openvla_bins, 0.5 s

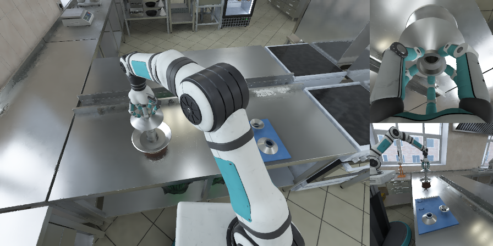R -183 -52 793, 0 62 78, -100 -2 1, 52, tips 0 -34 146, 33 -11 146, 20 28 147, -20 27 146, -33 -11 146. Base. Camera 1744, 0 -63 -78

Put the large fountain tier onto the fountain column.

127 156 162 127 128 128 60 128 128 128 128 128 128 128 128 128 128 128 128 128 128 128 128 128 128
